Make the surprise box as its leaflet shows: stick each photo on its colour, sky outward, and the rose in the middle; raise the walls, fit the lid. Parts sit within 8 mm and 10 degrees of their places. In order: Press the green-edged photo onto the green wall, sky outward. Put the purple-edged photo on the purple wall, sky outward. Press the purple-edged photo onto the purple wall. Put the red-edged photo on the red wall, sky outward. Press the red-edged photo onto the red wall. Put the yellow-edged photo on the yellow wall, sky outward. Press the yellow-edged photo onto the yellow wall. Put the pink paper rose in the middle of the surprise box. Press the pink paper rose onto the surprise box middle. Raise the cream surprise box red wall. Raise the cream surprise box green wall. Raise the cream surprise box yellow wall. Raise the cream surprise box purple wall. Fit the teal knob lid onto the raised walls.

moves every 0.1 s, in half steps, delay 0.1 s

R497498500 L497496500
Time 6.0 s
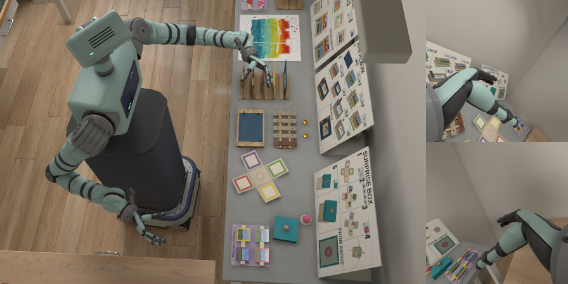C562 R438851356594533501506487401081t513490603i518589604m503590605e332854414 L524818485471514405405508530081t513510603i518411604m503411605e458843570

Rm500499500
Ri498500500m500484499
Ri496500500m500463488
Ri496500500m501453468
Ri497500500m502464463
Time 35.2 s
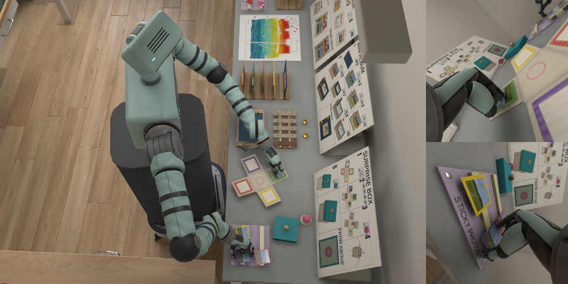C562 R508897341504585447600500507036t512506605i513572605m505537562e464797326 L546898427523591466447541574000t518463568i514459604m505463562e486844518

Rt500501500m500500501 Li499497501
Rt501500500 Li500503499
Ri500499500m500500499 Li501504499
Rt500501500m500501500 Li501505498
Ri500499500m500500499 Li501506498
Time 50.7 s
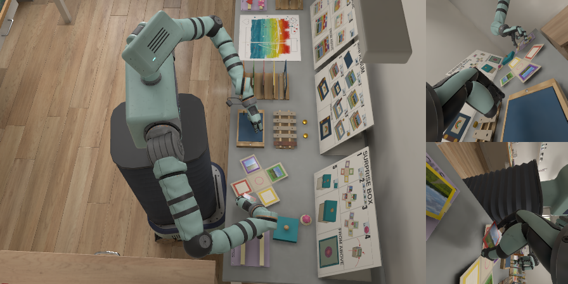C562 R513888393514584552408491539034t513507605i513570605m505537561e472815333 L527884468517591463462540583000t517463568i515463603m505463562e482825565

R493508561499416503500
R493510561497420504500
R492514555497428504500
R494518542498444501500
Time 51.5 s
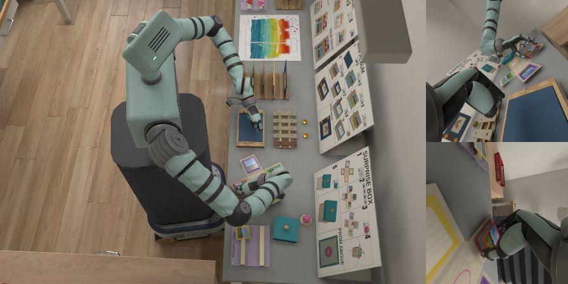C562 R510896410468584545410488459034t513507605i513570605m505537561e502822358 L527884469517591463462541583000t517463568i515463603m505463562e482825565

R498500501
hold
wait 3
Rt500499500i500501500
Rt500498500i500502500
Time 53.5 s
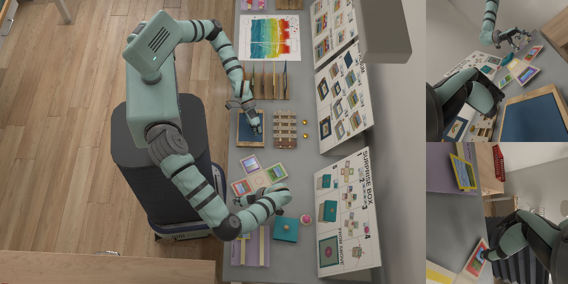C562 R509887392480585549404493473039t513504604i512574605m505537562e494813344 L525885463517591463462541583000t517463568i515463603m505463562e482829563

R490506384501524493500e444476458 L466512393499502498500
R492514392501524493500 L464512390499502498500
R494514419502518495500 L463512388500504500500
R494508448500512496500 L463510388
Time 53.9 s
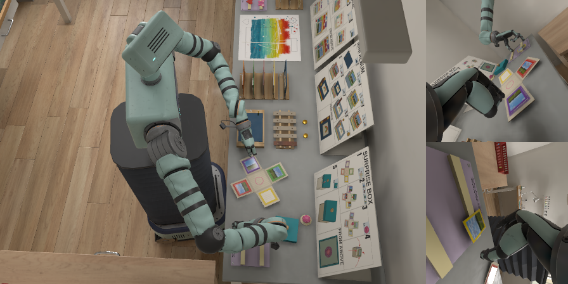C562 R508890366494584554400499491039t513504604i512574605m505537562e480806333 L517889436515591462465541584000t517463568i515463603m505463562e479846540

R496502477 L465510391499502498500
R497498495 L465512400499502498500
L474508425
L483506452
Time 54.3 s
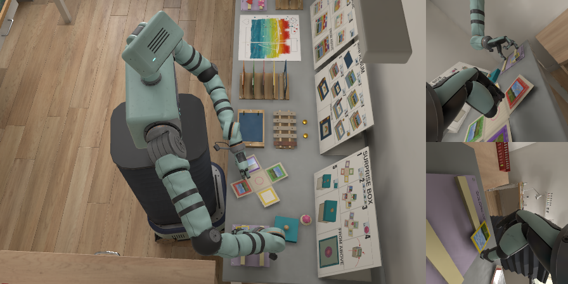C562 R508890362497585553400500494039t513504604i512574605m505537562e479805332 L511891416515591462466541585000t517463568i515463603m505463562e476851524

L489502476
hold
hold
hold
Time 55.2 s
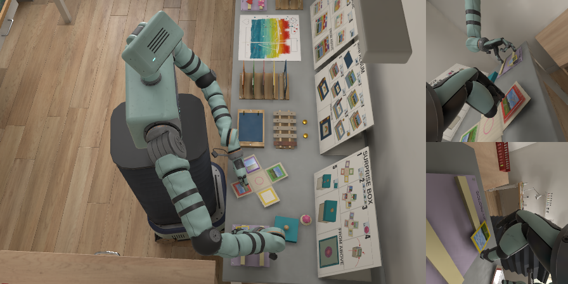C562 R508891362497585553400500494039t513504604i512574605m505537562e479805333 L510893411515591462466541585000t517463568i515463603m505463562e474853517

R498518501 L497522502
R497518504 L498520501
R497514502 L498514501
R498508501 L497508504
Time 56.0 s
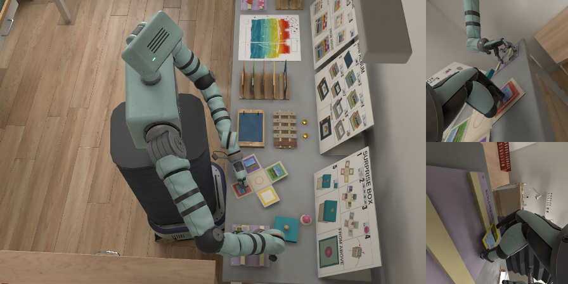C562 R508897362495585553400498494039t513504604i512574605m505537562e481810335 L509898411515591462466541584000t517463568i515462604m505463562e473853516

Li499498501
Rt500502500i500498500
Rt500501500i500499500 Li499497501
Rt500501500m500500499 Li499496501
Rt500503500i500497500m500500501 L500504500i499496501
Rt500501500i500499500m500500499 Li499495501
Rt500501500i500499500m500500501
Rt500501500i500499500
Rm500500499
Rm500500499
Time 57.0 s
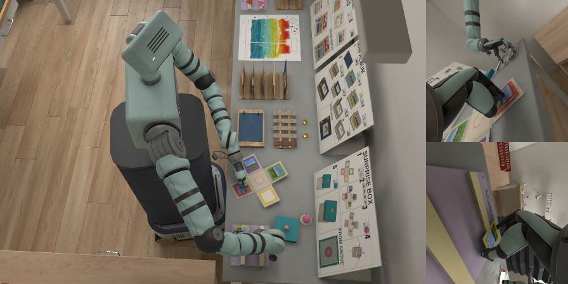C562 R508897362495585553400499494035t513507604i513571605m505537562e481810335 L509898412515591462466541584000t517463568i515461604m505463562e473853516

Rt500501500i500499500
Rm500500501 Li499494502
hold
Rt500501500m500500499
Ri500499500m500500499 Li499495501
hold
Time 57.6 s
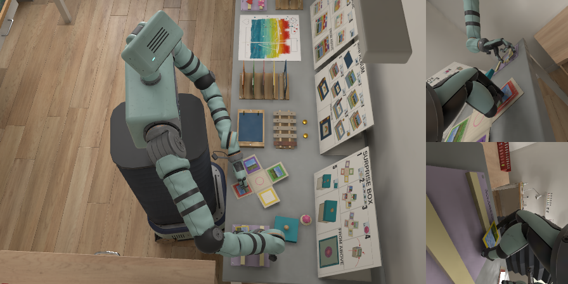C562 R508897362495585553400499494034t513507604i513571605m505537562e481810335 L509899411515591462466541585000t518463568i514457605m505463562e473853516

Rt500501500 Li500499500
hold
hold
Li500499500
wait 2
R498494501 L499492503
R499488503 L498482505i500499500
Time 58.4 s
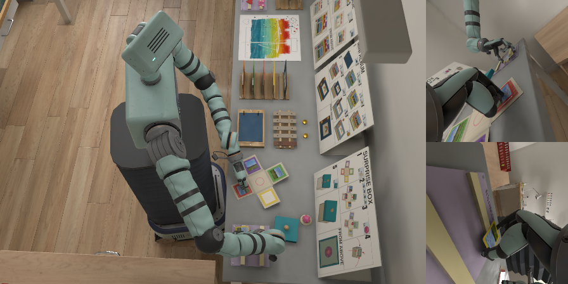C562 R508897362495585553400498494033t513508604i513571605m505537561e481810335 L509898411515591462466541585000t518463568i514459605m505463562e473853516

R502478508499506498500 L502470515
R508468518499514498500 L507462528i500499500
R521462541501534497500 L515464560i500499500
R535462563501556493500 L525470589500498500500i499500500e527474586
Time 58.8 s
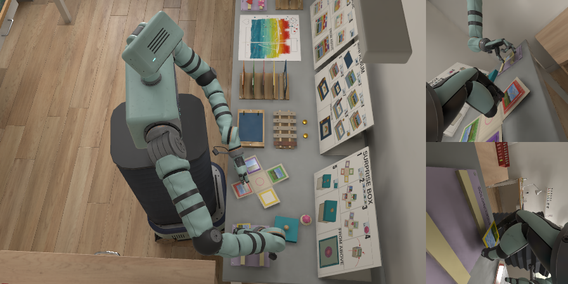C562 R510892365501585553400500502033t513508604i513571605m505537561e479807333 L511892416515591462466541585000t518463568i515461604m505463562e474853520

R545470580498570492500 L531478609i499500500
R553480590498580492500 L533482617500498500500i500499501
R554492593498584492500 L535482620500496500500
R553504592495582491500 L534482618
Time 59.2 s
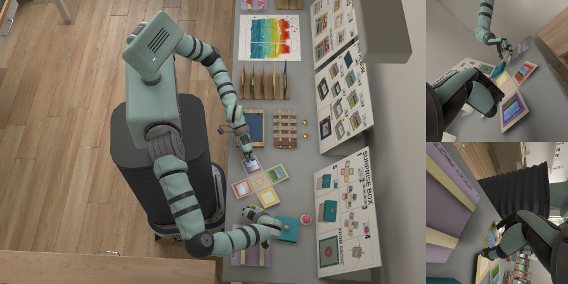C562 R523887385535585538420506560033t513508604i513571605m505537561e472809331 L519887443517591463464541584000t518463568i515461604m505463562e479843547

R551518586495576491500 L533484617498498501500
R546526578498568492500 L534482609498498501500i500499500
R530530554500546496500 L526484584500498500500
R514528529501524497500 L515490556i499500500
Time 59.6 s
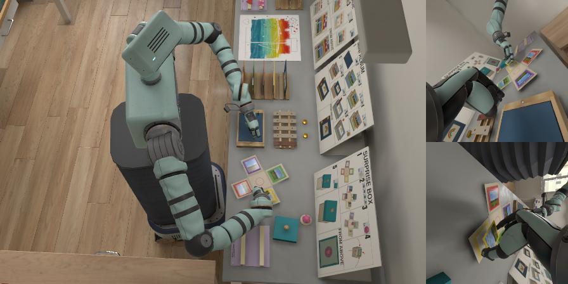C562 R533892399551585516454511588033t513508604i513571605m505537561e472816333 L525884464517591462463541583000t518463568i515460604m505463562e481831561

R504522511 L507494528i500502500
R499512503
Li500499500
Li500499500
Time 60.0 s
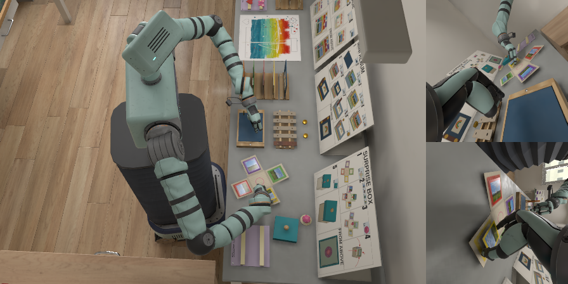C562 R534896401552584513460511591033t513508604i513571605m505537561e473821336 L527884469517591463462541583000t518463568i515462604m505463562e482825565

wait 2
R498496501500502500500 Li500499500
R499496498
R500498496499504498500 Li499498501
R500498496
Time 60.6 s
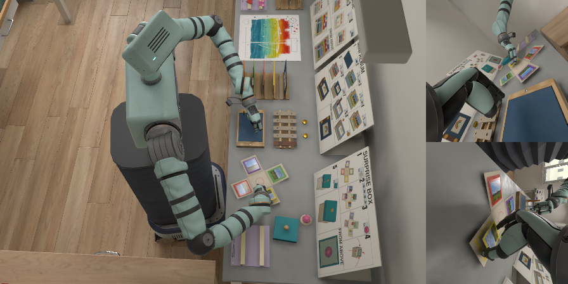C562 R534896401552584513460511591033t513508604i513571605m505537561e473821336 L527884469517591463462541583000t517463568i515463604m505463562e482825565

R499496498500502500500 Li499497501
Li500499500
Li500499500
hold
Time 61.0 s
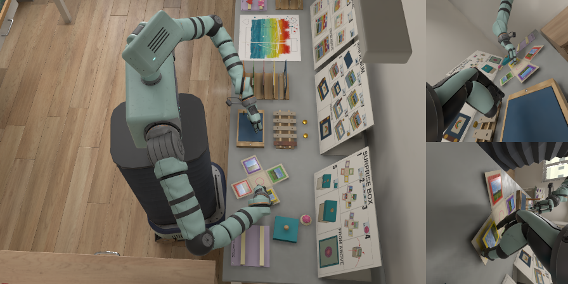C562 R535896400553584511462511592033t513508604i513571605m505537561e472820335 L527884469517591463462541583000t518463568i515461604m505463562e482825565

Li500499501
Li500499500
Rt500499500i500501500
Rt500498500i500502500 Li499498501
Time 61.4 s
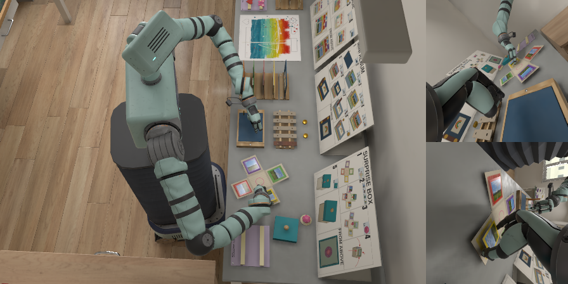C562 R535896400553584511462511592033t513508604i513571605m505537561e472820335 L527884469517591463462541583000t518463568i515462604m505463562e482825565

Rt500497500i500503500 Li500500501
Rt500497500
Ri500502500m500500501 Li500501500
Li500499500
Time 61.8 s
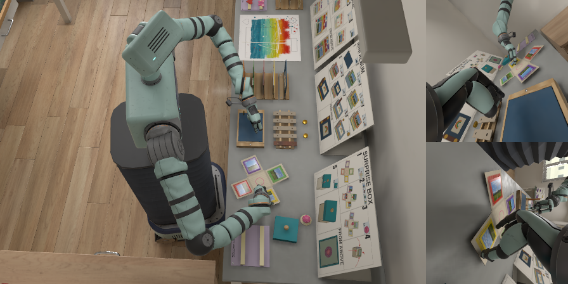C562 R535896400553584511462511592038t513505604i512574605m505537561e472820335 L527884469517591463462541583000t518463568i515462604m505463562e482825565

hold
R498490501
R502482499500502500500
R514470492500512504500
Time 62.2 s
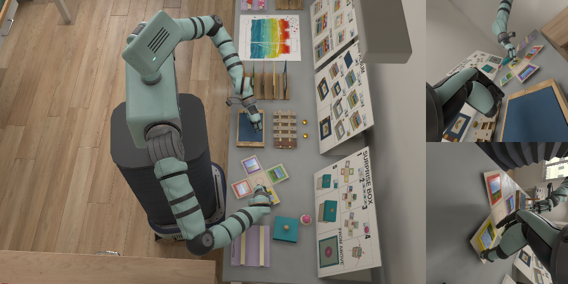C562 R535895400553584511462511592039t512504604i512574605m505537562e472820335 L527884469517591463462541583000t518463568i515460604m505463562e482825565

R530460481500526509500 L497498499
R556460464503546514500 L499500487500498500500
R577466453505560518500 L501502469
R585478448506568519500 L506504442500496500500
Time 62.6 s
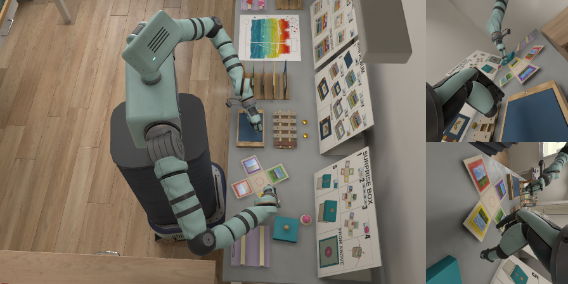C562 R544888393547588500487508599039t512504604i512574605m505537562e474816334 L527884466517591463462541583000t518463568i515460604m505463562e482826564

R590492443509570520500 L510506412500496500500
R587502442512570518500 L511510397500494500500
R581510448512564514500 L512510390499492498500
R560510460508550509500 L510508387501492497500
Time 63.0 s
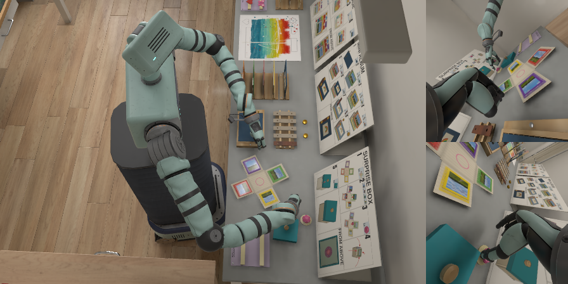C562 R563888381529595487537501593039t512504604i512574605m505537562e481817338 L530887447517591463459541581000t518463568i515460604m505463562e484837550

R538506474506534506500 L510506387501494497500
R516502488 L511506388499494498500
R503498498500504500500 L511508388499492498500
L510510391500492500500
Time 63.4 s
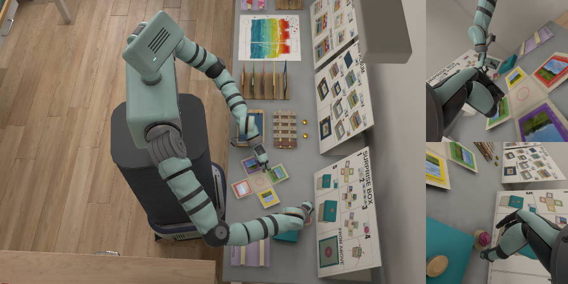C562 R570890376521597486555500584039t512504604i512574605m505537562e485820342 L533889422519591464455541580000t518463568i515460604m505463562e484845525

L511510400502494499500e505482385
R497498504 L506506425501494497500e510474412
L503502452e506478442
L502498478
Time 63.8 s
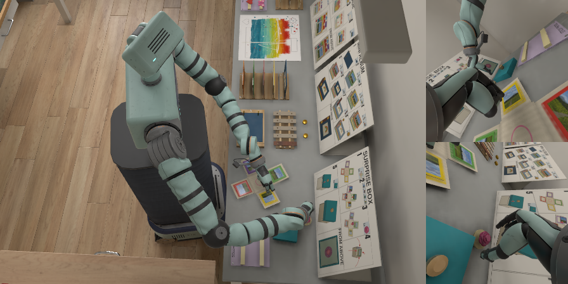C562 R570890376521597486555500583039t512504604i512574605m505537562e485820342 L535892402521591465452540578000t518463568i515460604m505463562e485842500

hold
hold
L497496502
hold
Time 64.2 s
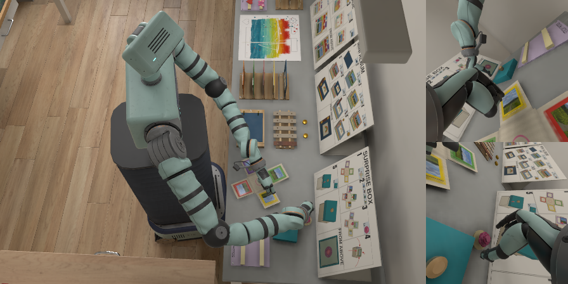C562 R570890376521597486555500583039t512504604i512574605m505537562e485820342 L535892401521591465452541578000t518463568i515460604m505463562e485842498

Rt500498500i501503500m500500504
Rt500494500i503507500m499503518
Rt500489500i505512500m499521536
Rt500488499i505509500m500541537
Rt500491499i505508499m501549524
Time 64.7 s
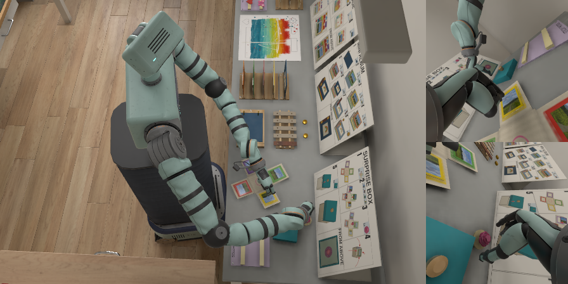C562 R570890376521597486555500583050t512498605i515582606m504539581e485820342 L535892401521591465452541578000t518463568i515460604m505463562e485842498

Rm501532508
Rm501518500 L498496501
hold
Rm500504500
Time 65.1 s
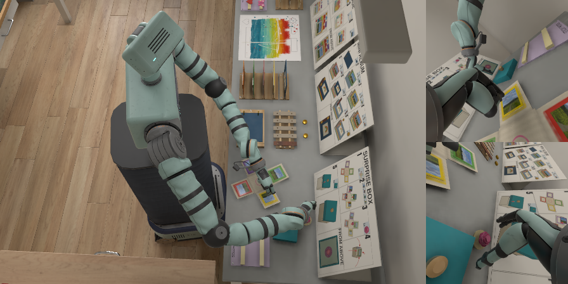C562 R570890376521597486555500583081t512490603i520589604m505586605e485820342 L535892401521591465452541578000t518463568i515460604m505463562e485842498

hold
hold
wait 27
R498500501t500507501i500494501m500497500 L498502501
R498504501t500513501i500489501m500491500 L498510501
